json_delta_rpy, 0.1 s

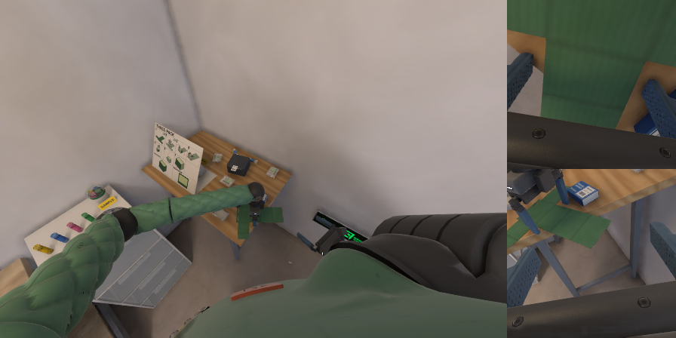R 313 -369 991, 91 23 -36, 26 -97 4, 110. L 521 -200 862, 0 0 -100, 92 -38 0, 110. Base. Camera 129 -35 1699, 62 -25 -75, -38 -93 0

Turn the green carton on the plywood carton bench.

{"left": {"position": {"x": 0.0, "y": -0.5, "z": 3.9}}}
